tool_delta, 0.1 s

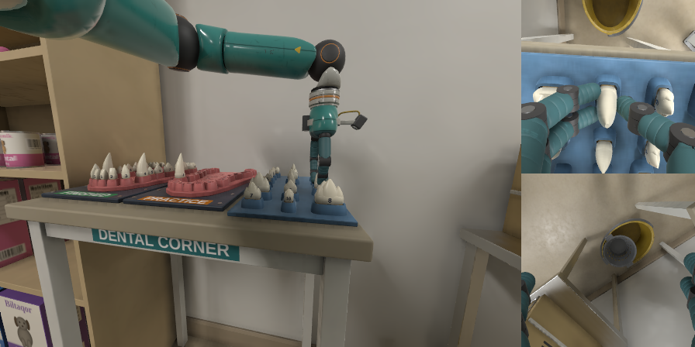R 293 -108 92, 0 100 0, -70 0 72, 126, tips 0 -75 146, 12 74 147, -12 74 147. L 131 64 375, 1 100 0, -20 0 -98, 12, tips 0 15 146, 12 -14 147, -12 -15 146. Base. Head 46 8. Camera 88, 0 14 99, 100 0 0

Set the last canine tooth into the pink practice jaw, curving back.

R500500500 L500500490500500500488t500496498i500503499m500504499 B500500500
